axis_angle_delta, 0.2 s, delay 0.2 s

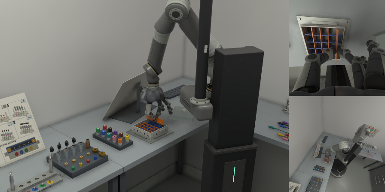R 256 266 84, 5 -9 -100, 51 -86 10, 0, tips 0 -12 174, 30 98 175, 0 8 177, -30 94 176. Camera -1583 871 976, 89 -26 -37, -28 -96 1

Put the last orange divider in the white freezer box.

position: 0.0 0.1 -0.4; rotation: 0.83 0.55 0.06 0.4; gripper: 0.0; thumb: 0.0 1.4 -0.6; index: 0.0 0.0 0.0; middle: 0.0 -2.3 -1.2; ring: 0.0 0.0 0.0
